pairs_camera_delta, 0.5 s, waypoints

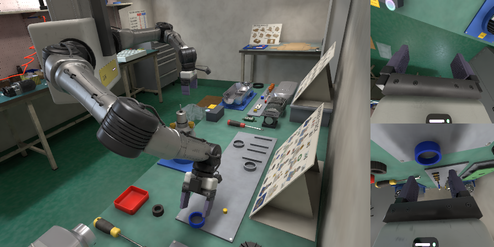R 31 264 741, -22 97 -6, 86 16 -48, 67. L 24 -179 1247, 8 89 45, -40 44 -80, 94. Base. Camera 637, -8 -89 -45

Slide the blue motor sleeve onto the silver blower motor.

R: position x=+3 y=+34 z=+19 rotation rx=+0.0 ry=+0.0 rz=+0.0 | L: position x=+0 y=+0 z=+0
